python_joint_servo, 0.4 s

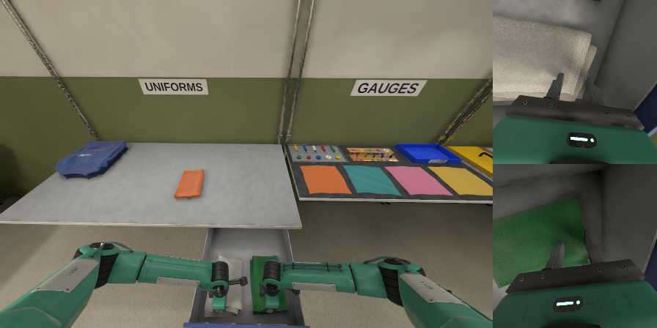R joints 35 29 -95 97 46 -71 -11, 294 -96 672, -20 -1 -98, -98 2 20, 44. L joints 42 29 -105 98 -130 66 -8, 290 100 673, -20 1 -98, -98 2 20, 44. Torso joints 762. Base. Head 0 40. Camera 140 0 1562, 76 0 -64, 0 -100 0
right.servo_j([0.604, 0.513, -1.664, 1.697, 0.809, -1.243, -0.200])
right.gripper.move(0.044)
left.servo_j([0.729, 0.504, -1.837, 1.714, -2.276, 1.155, -0.142])
left.gripper.move(0.044)
torso.move(0.762)
base.move(0.000, 0.000, 0.000)
head.move(0.001, 0.697)

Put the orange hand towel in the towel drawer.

right.servo_j([0.609, 0.504, -1.647, 1.664, 0.944, -1.271, -0.270])
left.servo_j([0.734, 0.497, -1.822, 1.682, -2.127, 1.172, -0.227])
